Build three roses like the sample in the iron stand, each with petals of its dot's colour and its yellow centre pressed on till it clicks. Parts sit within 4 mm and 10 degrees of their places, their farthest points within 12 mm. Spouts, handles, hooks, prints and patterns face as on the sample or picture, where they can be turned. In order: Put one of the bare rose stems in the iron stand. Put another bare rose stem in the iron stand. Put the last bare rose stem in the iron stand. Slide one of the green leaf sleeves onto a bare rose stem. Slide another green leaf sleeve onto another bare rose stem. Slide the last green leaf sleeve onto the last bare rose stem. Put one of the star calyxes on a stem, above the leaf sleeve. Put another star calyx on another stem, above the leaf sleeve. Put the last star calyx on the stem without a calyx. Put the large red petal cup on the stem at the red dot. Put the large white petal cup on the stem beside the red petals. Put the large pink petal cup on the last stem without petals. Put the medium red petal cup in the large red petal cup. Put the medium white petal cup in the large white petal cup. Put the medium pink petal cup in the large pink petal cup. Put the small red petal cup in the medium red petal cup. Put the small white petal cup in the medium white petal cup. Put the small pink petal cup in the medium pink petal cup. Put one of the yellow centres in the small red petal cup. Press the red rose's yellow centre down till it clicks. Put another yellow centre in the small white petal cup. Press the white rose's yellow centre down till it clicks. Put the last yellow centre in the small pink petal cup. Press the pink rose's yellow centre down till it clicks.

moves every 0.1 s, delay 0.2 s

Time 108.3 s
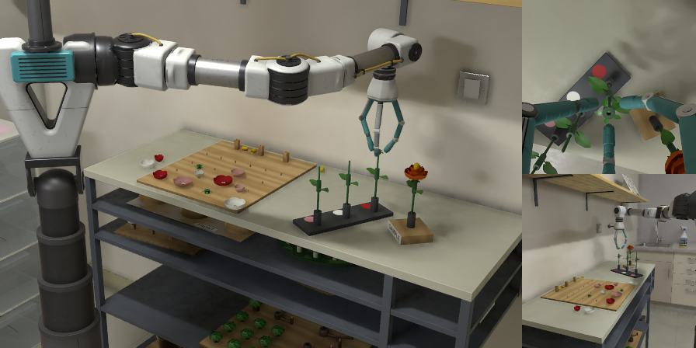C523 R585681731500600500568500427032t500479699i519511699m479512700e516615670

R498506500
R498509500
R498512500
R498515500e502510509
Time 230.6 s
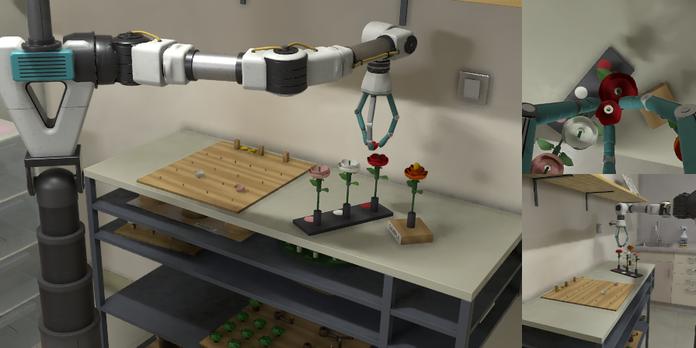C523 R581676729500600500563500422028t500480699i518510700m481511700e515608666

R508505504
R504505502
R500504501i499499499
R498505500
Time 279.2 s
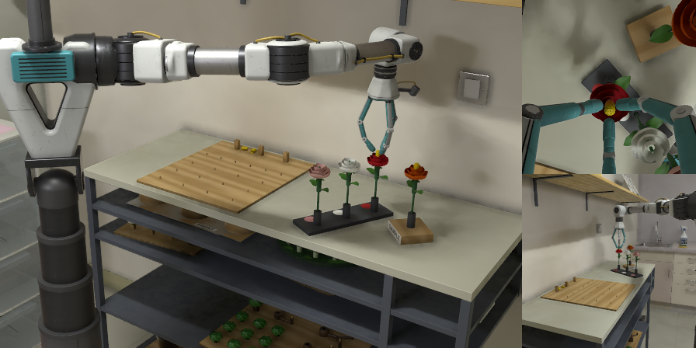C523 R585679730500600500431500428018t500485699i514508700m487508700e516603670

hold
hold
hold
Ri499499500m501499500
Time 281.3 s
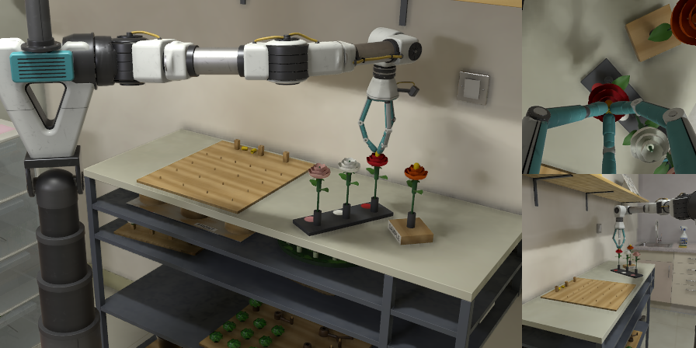C523 R584680730500600500431500428004t500492699i507504699m493504699e516603670

Ri502500501m499500501
R500507500t500504499i496497499m504497499
Rt500506498i492495497m508495497
hold
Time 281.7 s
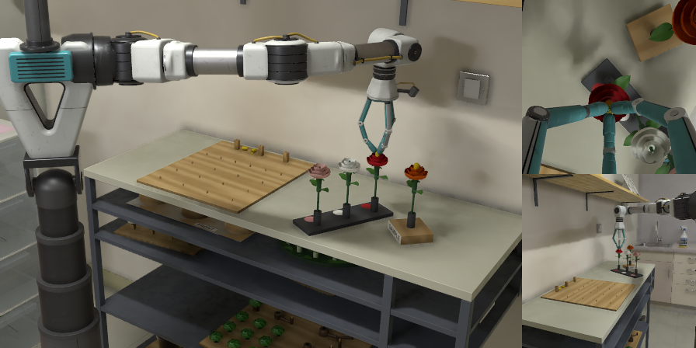C523 R584680730500600500431500428003t500492699i507504699m493504699e516604671

hold
R499502500t500503499i495497498m505497498
R499498500t500501500i499499500m501499500e501506504
R499495500t500499500i501500500m499500500e500503503
R498492500t500498500i502501500m499501500
R497490500t500498500i502501500m498501500
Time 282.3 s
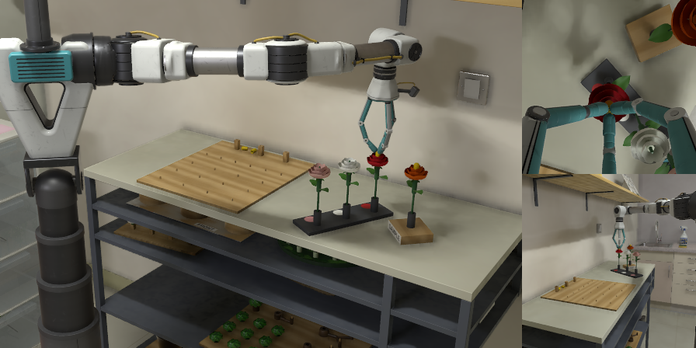C523 R585680730500600500431500428004t500492699i507504699m492505699e516604671

R497489501t500497500i502501500m498501500
R497492500i502501500m498501500
Rt500498501i502501501m498501501
Rt500498501
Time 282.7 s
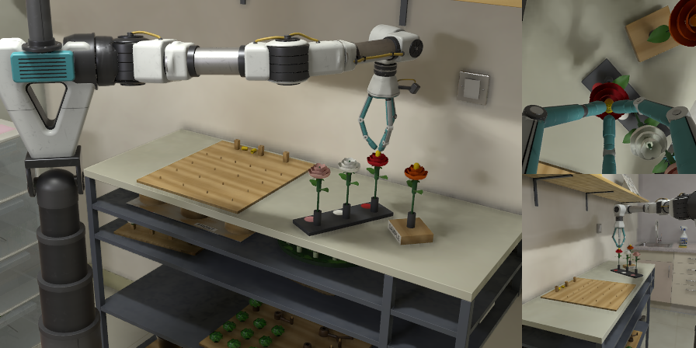C523 R585677730500600500431500428010t500488699i510506699m490506699e516603670

hold
Rm499500500
hold
R497495501500501500500t500495500i505503500m495503500
R496490502501502499500
R491488509501504498500t500496500
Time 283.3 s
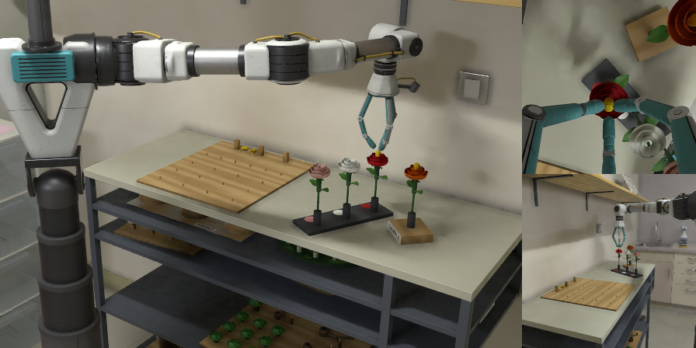C523 R584677730500600500431500428016t500485700i512507700m487507699e516603670

R482491519501505496500
R472499532501508495500
R463508543502509493500e502504504
R458514550502511492500e502505507
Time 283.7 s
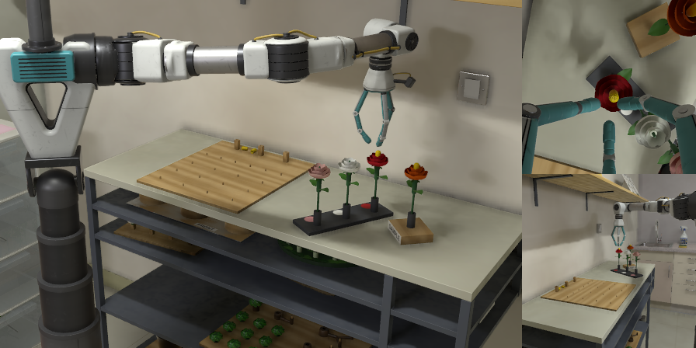C523 R580674735504600501427503432025t500481700i516509700m484509700e515601668

R455517553503512492500e504506513
R454517554503512492500e505504519
R453518555503512492500e506504525
R453518555503513492500e507504532
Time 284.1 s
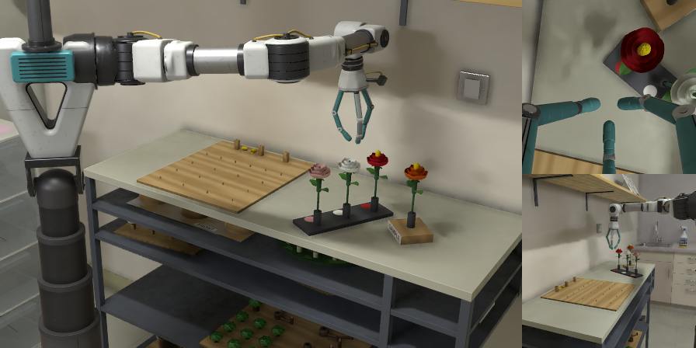C523 R567680752513599502419512442025t500481700i516509700m484510700e516602670

R453518555503513492500e507505537
R454518555503513492500e507507545
R454518554503512492500
R454518555503512491500
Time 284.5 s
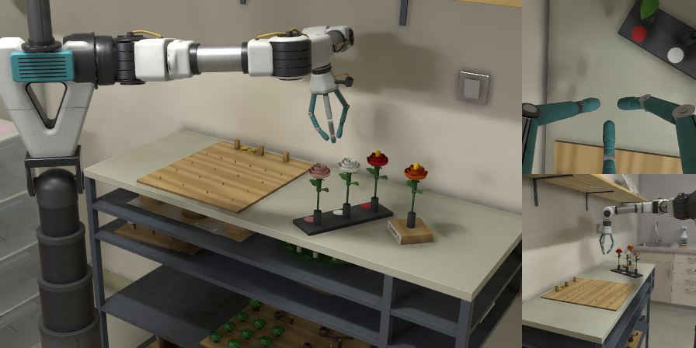C523 R551687773524597503413523457025t500481700i516509700m484510700e518603681

R454518554503512491500
R454518554503513491500
R454518554503513492500
R454519554503513492500
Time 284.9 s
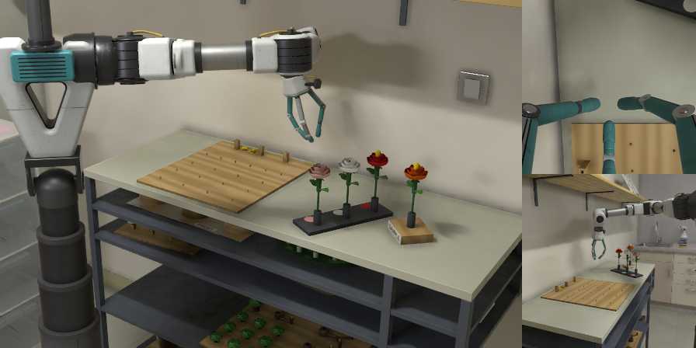C523 R538692789533594502411532469025t500481700i516509700m484510700e519606699

R454518554503512492500
R454518554503512491500
R454518554503512491500
R454518554503512491500e467521573
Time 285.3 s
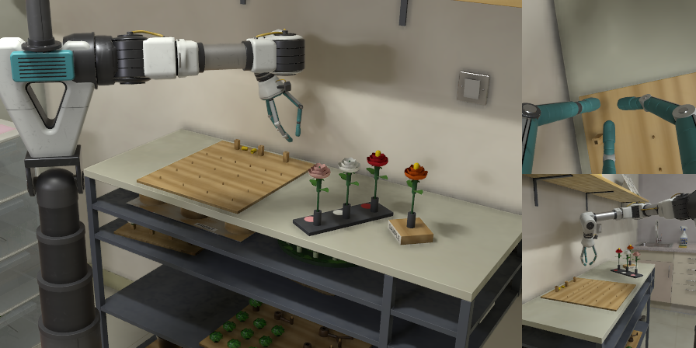C523 R522700809543590499411542485025t500481700i516509700m484510700e514612723

R455518554503512491500e461519572
R455518554503512491500
R455518553503512491500
R455518552503512491500
